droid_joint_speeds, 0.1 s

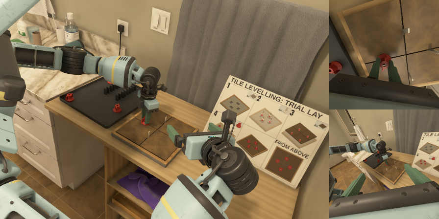R joints 69 52 -14 86 -60 84 -50, 540 -314 324, 23 92 -31, 97 -26 -4, 110. L joints 97 4 -77 47 -109 89 40, 622 63 49, -1 0 -100, -2 -100 0, 22. Torso joints 443. Base. Camera 168 -695 752, 47 66 -59, 85 -50 13

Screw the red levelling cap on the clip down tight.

[0.00, 0.00, 0.00, 0.00, 0.00, 0.00, 0.00, 0.00, 0.05, 0.05, -0.14, 0.06, 0.13, -0.07, -2.06, 1.00, 0.000, 0.000, 0.000, 0.00]
